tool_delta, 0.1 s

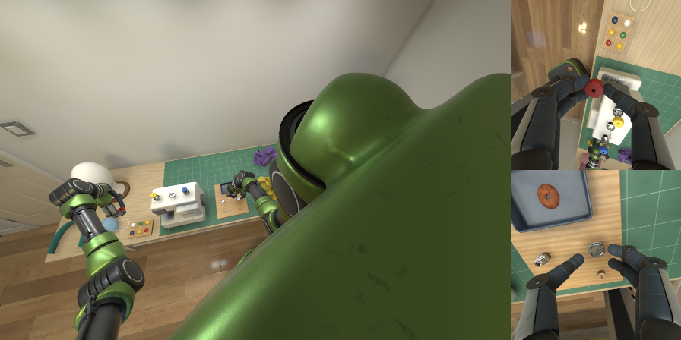R -112 1010 428, 3 100 1, 99 -3 12, 34, tips 0 -26 145, 12 25 146, -12 25 146. L -600 742 251, 7 98 -18, -30 19 93, 18, tips 0 18 145, 12 -17 146, -12 -17 146. Base. Camera 1832, 0 85 53, 100 0 0

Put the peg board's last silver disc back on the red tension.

R500499508500500500501t500501500i500500500m500500500 L500501500500500500485t500486494i500513495m500509497 B500500500
